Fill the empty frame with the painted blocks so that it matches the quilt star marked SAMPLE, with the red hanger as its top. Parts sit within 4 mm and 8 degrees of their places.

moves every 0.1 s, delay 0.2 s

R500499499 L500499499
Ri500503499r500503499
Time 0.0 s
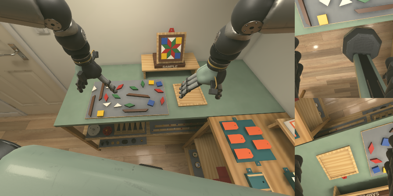C554 R552599329501600499402501518126t500425645i523574647m500574647r477574647e606504284 L441603339499600499599500483126t500576645i523426647m500426647r477426647e387498297

Ri500511495r500511495
Ri500517491r500517491
Ri500519489r500519489 L501499498
R501500498i500516489r500516489
Ri500512491r500512491
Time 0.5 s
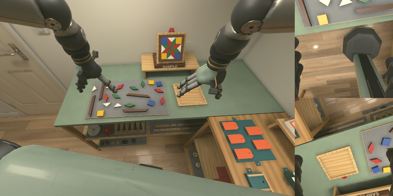C554 R552599329501600499402501518126t500425645i523586641m500574647r477586641e606504284 L441603339499600499599500483126t500576645i523426647m500426647r477426647e387499297

Ri500508493r500508493
Ri500505496r500505496
R500499499
B502502504
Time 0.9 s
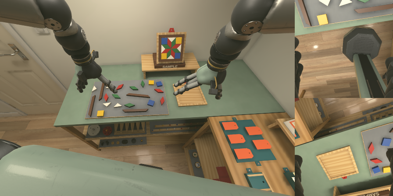C554 R552599329501600499402501518126t500424645i523601630m500574647r477601630e606504284 L441603339499600499599500483126t500576645i523426647m500426647r477426647e387498297

B506506513
B511511526
B516517539
B521523551
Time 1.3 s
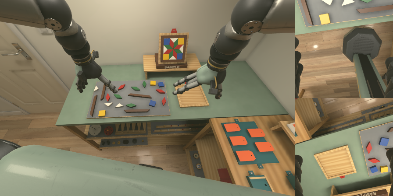C554 R551599329500600500402500518126t500424645i523603629m500574647r477603629e606504283 L441602339499600499599501483126t500576645i523426647m500426647r477426647e387499299

B524527560
B527530568
B529533573
B530534575
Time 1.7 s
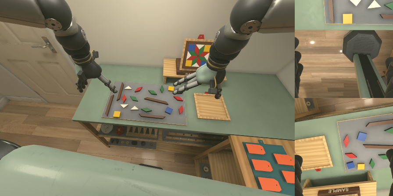C555 R551599329500600499402501518126t500424645i523603629m500574647r477603629e607504279 L441603339499600499599501483126t500576645i523426647m500426647r477426647e390499298

B530535577
B528533573
B527531569
B524527562
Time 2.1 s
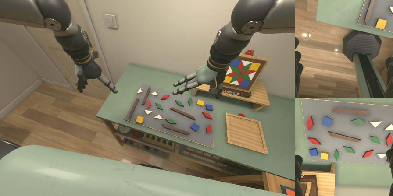C555 R552599329501600499402501518126t500424645i523603629m500574647r477603629e609504278 L441603339499600499599500483126t500576645i523426647m500426647r477426647e391498298

B521523553
B517518542
B512513530
B507507517
